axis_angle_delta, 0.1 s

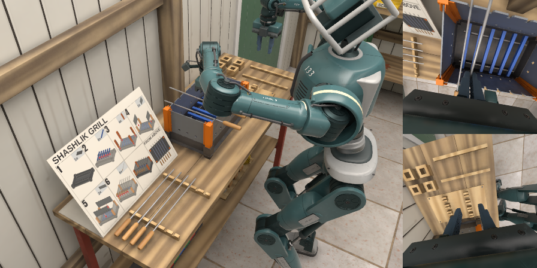R 308 -361 218, 0 0 -100, -97 24 0, 38. L 446 34 191, 1 1 -100, -27 -96 -1, 4. Base. Camera 161 1125 1041, 20 -72 -67, -96 -28 0

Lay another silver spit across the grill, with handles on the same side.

right position: 0.0 0.0 0.0
left position: 0.1 -1.7 -0.9; rotation: 0.01 -0.08 1.00 1.2; gripper: 0.0
base: 0.0 0.0 0.0
